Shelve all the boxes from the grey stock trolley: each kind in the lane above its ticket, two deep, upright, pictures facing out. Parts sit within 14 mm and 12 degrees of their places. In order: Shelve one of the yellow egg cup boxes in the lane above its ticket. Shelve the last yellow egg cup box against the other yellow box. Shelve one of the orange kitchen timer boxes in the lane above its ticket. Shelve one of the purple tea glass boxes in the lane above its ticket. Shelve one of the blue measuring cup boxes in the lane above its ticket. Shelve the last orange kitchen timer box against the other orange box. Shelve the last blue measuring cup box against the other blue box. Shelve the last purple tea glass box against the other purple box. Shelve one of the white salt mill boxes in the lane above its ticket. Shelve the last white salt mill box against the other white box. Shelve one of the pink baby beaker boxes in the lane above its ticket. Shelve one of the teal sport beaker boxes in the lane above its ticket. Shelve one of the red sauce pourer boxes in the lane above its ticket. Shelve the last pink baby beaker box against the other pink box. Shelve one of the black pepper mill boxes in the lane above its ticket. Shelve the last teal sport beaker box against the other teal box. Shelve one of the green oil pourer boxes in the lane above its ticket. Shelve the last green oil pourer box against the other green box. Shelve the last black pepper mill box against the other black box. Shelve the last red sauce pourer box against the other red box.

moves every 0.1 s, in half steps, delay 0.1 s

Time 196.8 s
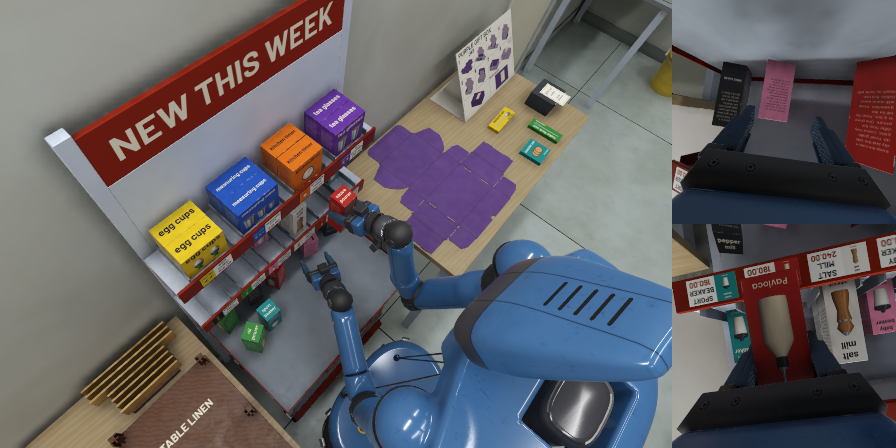C561 R519772415433544560433500425060e585820364 L503842405464546581408499460079e544828281

L500500520
R498500498
hold
hold
R489500511 L497506512
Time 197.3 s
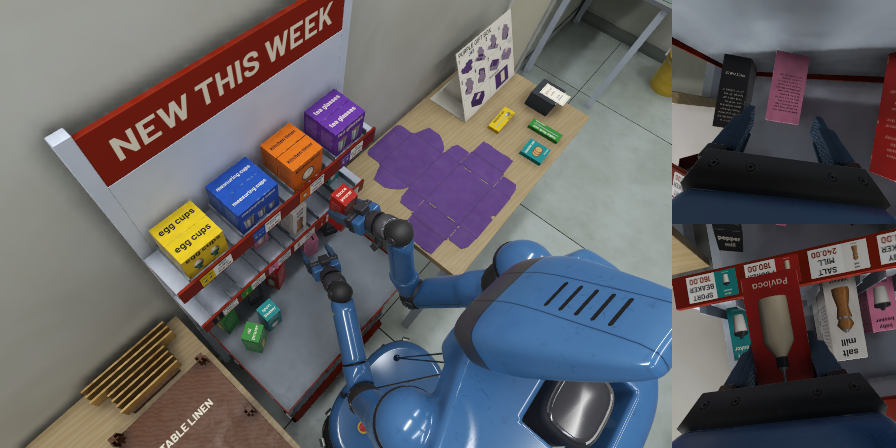C561 R519772415433544560434500425060e584820364 L504842411465544583408500461079e543827285

R475500524 L491512527
R458500538 L482520542
R445498549 L477528552
R440500552 L479526550
R440500552 L484520541
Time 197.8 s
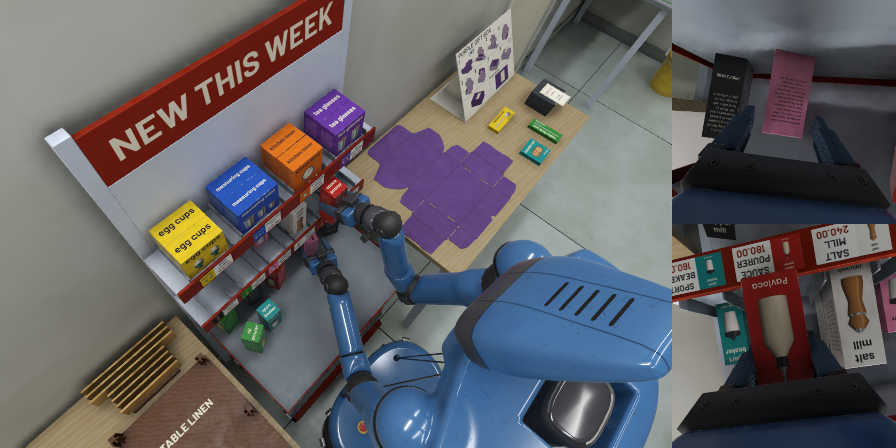C561 R510772423433544560434500425060e581817368 L500847420465544583408500461079e541824294

R445500551 L487514531
R449504545 L490512523
R456508538 L494508516
R464510533 L497504510500500500478
R473508525
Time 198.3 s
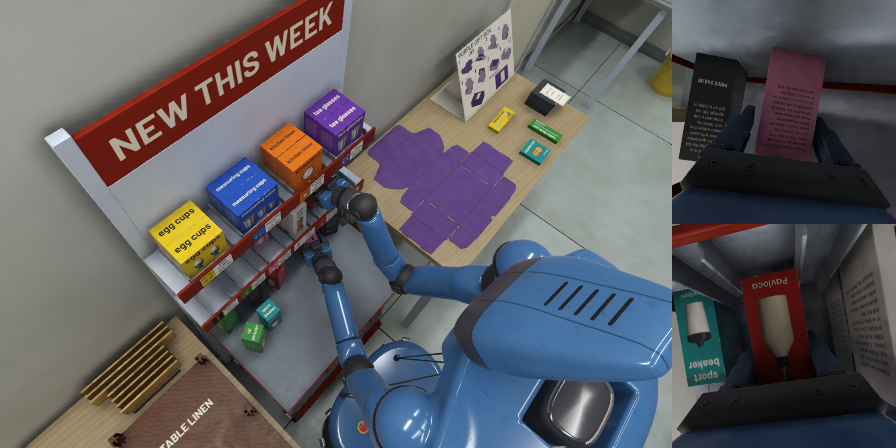C561 R495774436433544560433500425060e574811374 L496851428465544583408500461079e538820302

R480510518 L500500502
R489514509 L500500500
R496516502
R500512500
R500508498500500500514 L500496498
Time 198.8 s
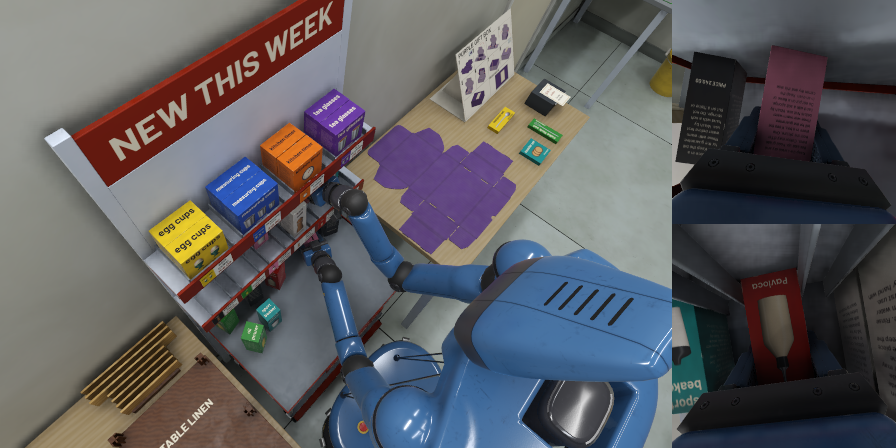C561 R490777441433544560434500425060e574810375 L496852429465544583408500461060e538819303

L500486498
R500500498 L502472498
L511468489500506500500
L525472476500514500500
L543486456500524500500
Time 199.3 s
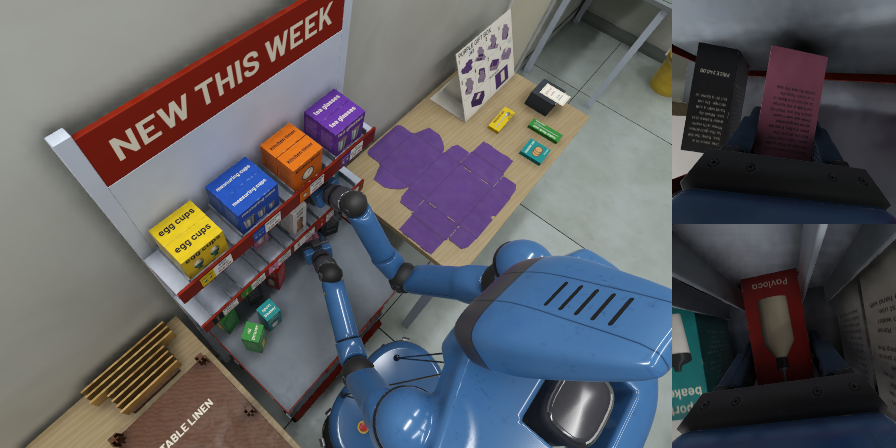C561 R490779440433544560434500425074e575811374 L497847428466544583407500462060e538820302

L561500438500532500500
L565502432502534500500
R502498498 L561498438502532500500
R511494493 L545498454500522500500
R520488484 L527498473500512500500
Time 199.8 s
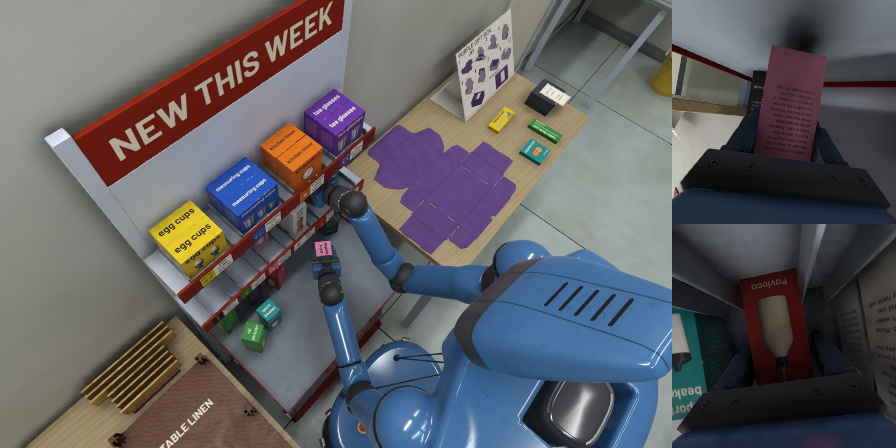C561 R490779440433544560434500425074e575811374 L512846412490544589401500489060e542827284

R531480473 L513500487
R540472464
R549470457
R553478455
R554506459500496498500 L500498500
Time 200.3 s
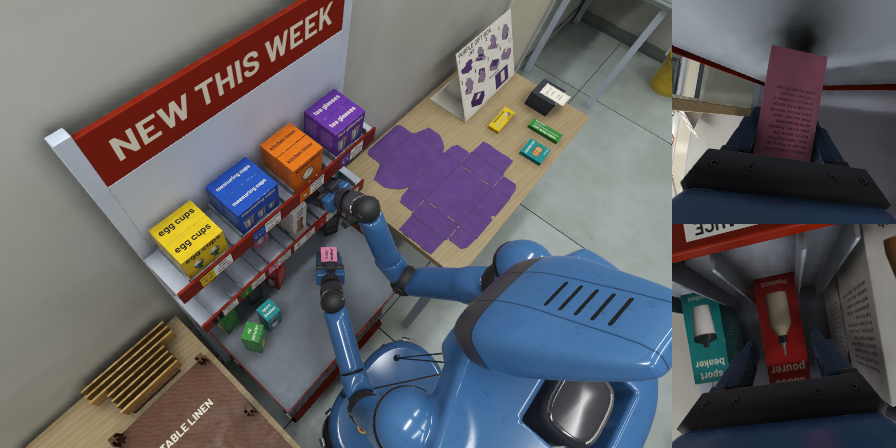C561 R500773432433544560434500425074e576813372 L516846408495544590400500494060e543828280

R558540464498490496505
R568568465497482494500
R574584463495476491500
R572592465495472489500
R570596465495468487500
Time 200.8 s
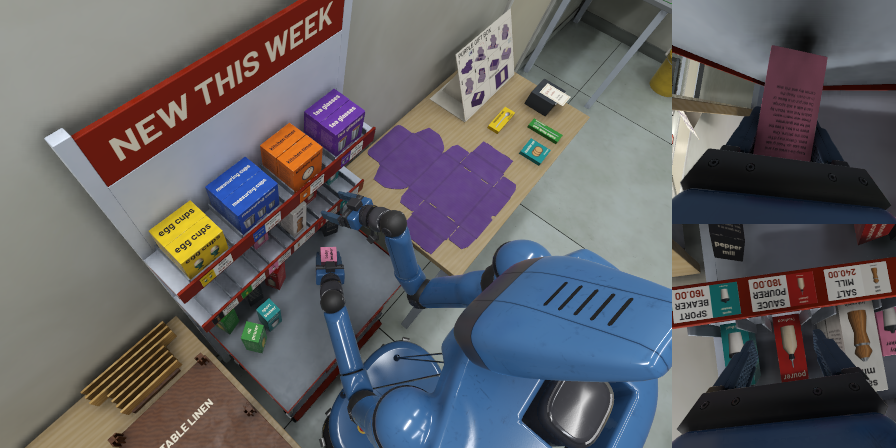C561 R517785421428548550444501417079e594823364 L516846409495544590400500494060e543828280

R568598467493466487500
R565600471493464487500
R563604472493466487500
R561604472493468487500
R555596475495474489500
